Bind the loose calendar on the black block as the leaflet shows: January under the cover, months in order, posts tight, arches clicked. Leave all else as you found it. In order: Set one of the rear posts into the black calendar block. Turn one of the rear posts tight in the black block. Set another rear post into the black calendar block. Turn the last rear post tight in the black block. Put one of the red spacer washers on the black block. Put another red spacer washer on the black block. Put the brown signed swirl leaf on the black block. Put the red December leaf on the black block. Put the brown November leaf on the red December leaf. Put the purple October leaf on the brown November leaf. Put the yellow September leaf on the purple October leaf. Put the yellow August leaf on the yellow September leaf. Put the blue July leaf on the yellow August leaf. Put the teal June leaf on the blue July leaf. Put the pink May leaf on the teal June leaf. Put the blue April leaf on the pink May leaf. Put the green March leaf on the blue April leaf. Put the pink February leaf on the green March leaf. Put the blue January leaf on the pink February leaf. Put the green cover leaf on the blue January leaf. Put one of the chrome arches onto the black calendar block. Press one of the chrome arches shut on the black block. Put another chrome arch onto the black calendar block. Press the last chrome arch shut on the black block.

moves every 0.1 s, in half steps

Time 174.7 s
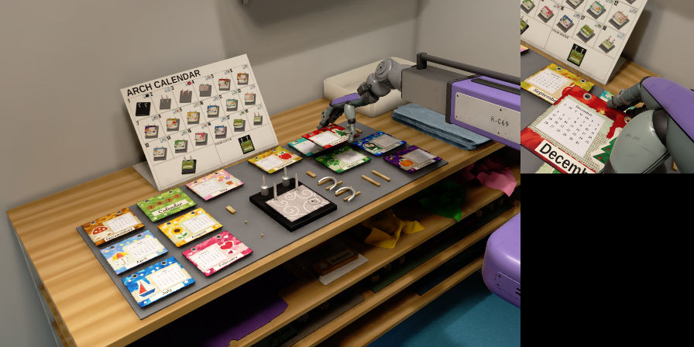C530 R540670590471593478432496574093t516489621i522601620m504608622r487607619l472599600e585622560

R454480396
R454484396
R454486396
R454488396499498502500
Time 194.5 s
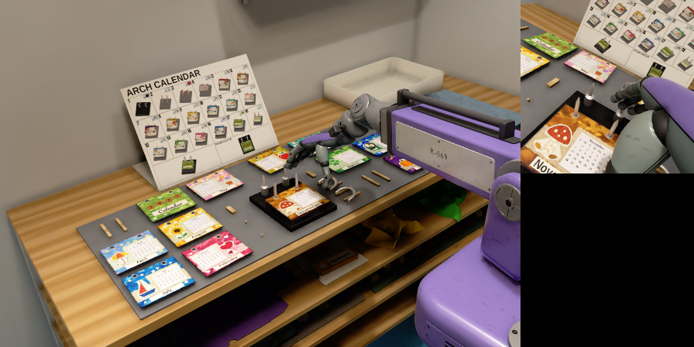C530 R517669535471593478432496573093t515484618i521609616m504611620r487611616l472607595e562622504

R579486547500502500500
R593502556
R598508559500502500500
R596510558500502500500
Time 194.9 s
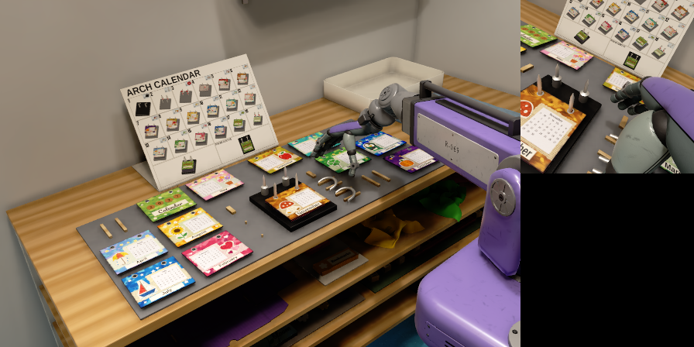C530 R536669546470593478433495574093t515484618i521609616m504611620r487611616l472607595e576621513

R596512558
R593512559501504498500
R595512560
R596512558
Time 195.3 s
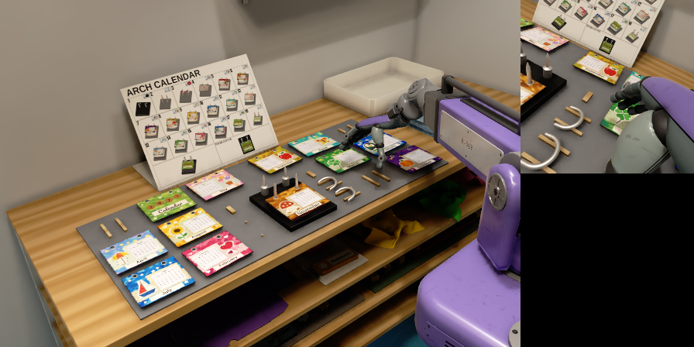C530 R556672559469593479435495576093t515484618i521609616m504611620r487611616l472607595e592623524

R594514557501502498500
R594516557501504498500
R594516557
R593516556498502499500
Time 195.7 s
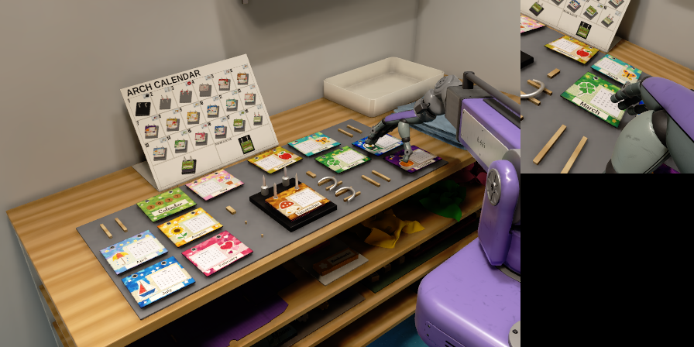C530 R576675571469593480436495577093t515484618i521609616m504611620r487611616l472607595e608626536

R594518557498502499500
R591518555501502498500
R584518552501504498500
R567514541
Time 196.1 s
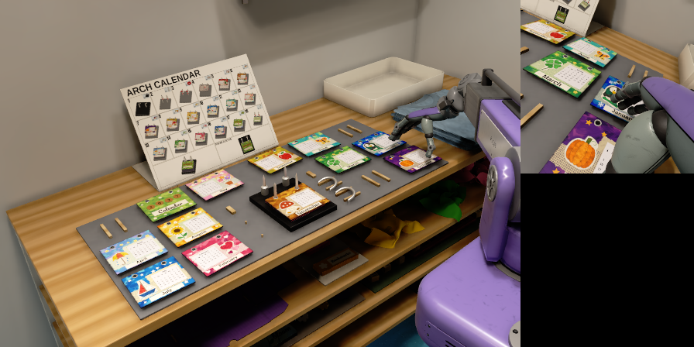C530 R594679582469593480438496578093t515484618i521609616m504611620r487611616l472607595e624630548

R545510527
R524504514
hold
hold
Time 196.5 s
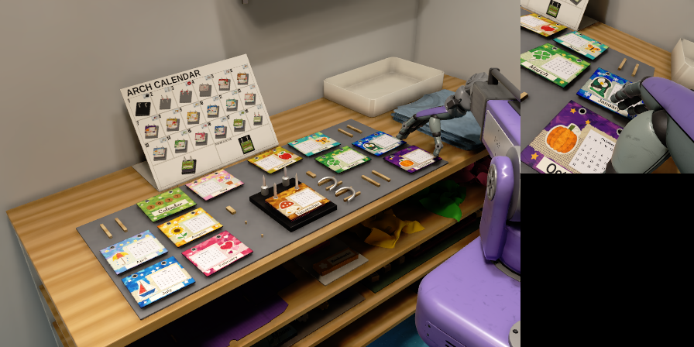C530 R599680585469593480438496578093t515484618i521609616m504611620r487611616l472607595e629631552

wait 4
R499498497
hold
hold
hold
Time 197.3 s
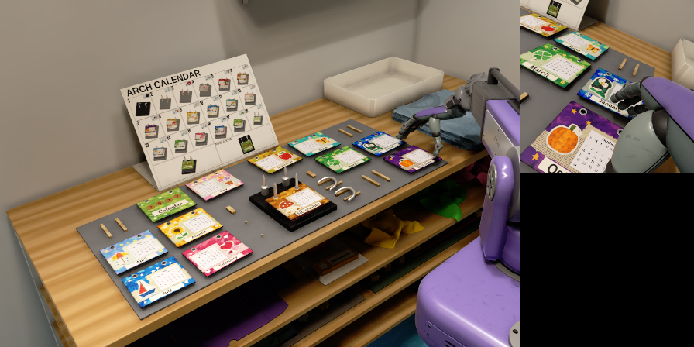C530 R598680585469593480438496578093t515484618i521609616m504611620r487611616l472607595e629631551

R501508498
R501518498
R501528498
R503536499501500498500
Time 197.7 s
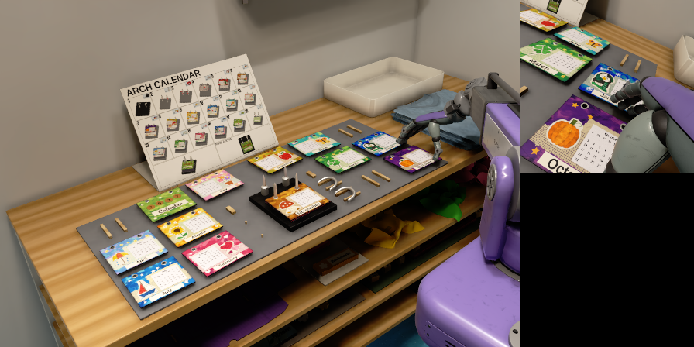C530 R599685585469593480438496578093t515484618i521609616m504611620r487611616l472607595e629634551

R501532498
R501522498
R501510498
hold
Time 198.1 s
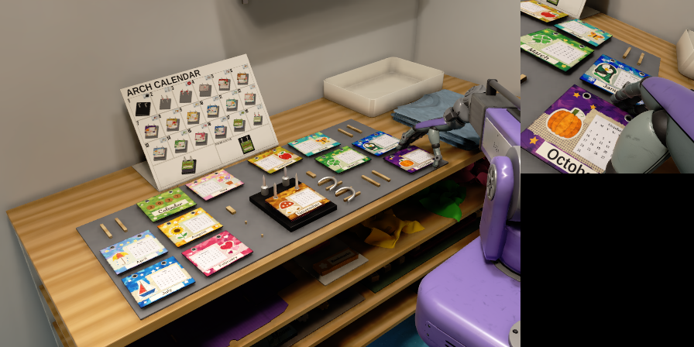C530 R599689585470593480438496578093t515484618i521609616m504611620r487611616l472607595e629639551

hold
Rt500502501i500498501m500498501r500501500l500495504
Rt500505503i500495503m500494503r500497502l500492505
Rt500508504i500492504m500491503r500494504l500491505
Rt500510503i500491504m500490502r500490503l500492504
